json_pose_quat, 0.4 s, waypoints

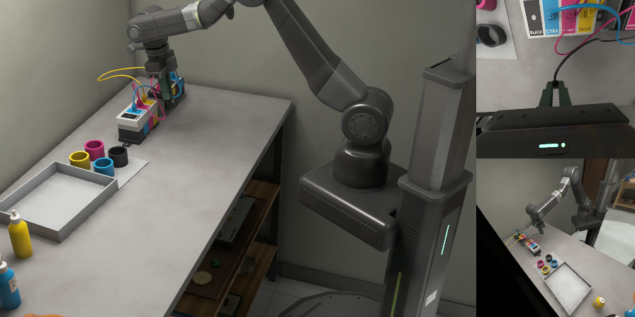R 615 223 1002, -14 -9 -99, 51 -86 0, 11. Base. Camera -735 1158 1810, 63 -57 -53, -67 -75 1
{"arm": {"position": [0.615, 0.223, 1.002], "rotation": [0.023, 0.961, 0.264, -0.081], "gripper": 0.011}, "base": [0.000, 0.000, 0.000]}

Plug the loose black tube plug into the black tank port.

{"arm": {"position": [0.637, 0.254, 0.997], "rotation": [-0.052, 0.940, 0.299, 0.158], "gripper": 0.000}}
